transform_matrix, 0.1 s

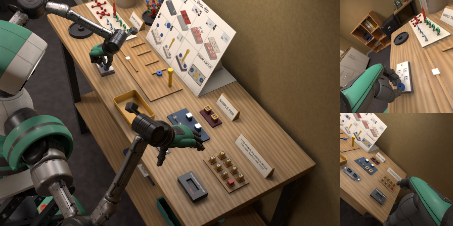R 365 -472 262, 0 0 -100, 100 0 0, 96, tips 15 -12 123, 21 106 124, 4 106 125, -13 107 122, -28 104 102. L 508 172 47, 0 0 -100, 20 -98 0, 9, tips 15 -36 124, 23 -59 125, 7 -60 125, -10 -40 66, -21 -39 59. Base. Camera -129 -1064 1292, 41 52 -75, 79 -61 1
right matrix: 0.000 1.000 0.000 0.365 1.000 0.000 0.000 -0.472 0.000 0.000 -1.000 0.262; gripper: 0.096; thumb: 0.015 -0.012 0.123; index: 0.021 0.106 0.124; middle: 0.004 0.106 0.125; ring: -0.013 0.107 0.122; little: -0.028 0.104 0.102
left matrix: 0.981 0.195 -0.005 0.508 0.195 -0.981 0.002 0.172 -0.004 -0.003 -1.000 0.047; gripper: 0.009; thumb: 0.015 -0.036 0.124; index: 0.023 -0.059 0.125; middle: 0.007 -0.060 0.125; ring: -0.010 -0.040 0.066; little: -0.021 -0.039 0.059
base: 0.000 0.000 0.000

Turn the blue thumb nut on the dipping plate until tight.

left matrix: 0.981 0.195 -0.006 0.507 0.195 -0.981 0.002 0.172 -0.006 -0.004 -1.000 0.036; gripper: 0.012; thumb: 0.015 -0.033 0.125; index: 0.023 -0.060 0.126; middle: 0.007 -0.061 0.126; ring: -0.010 -0.040 0.065
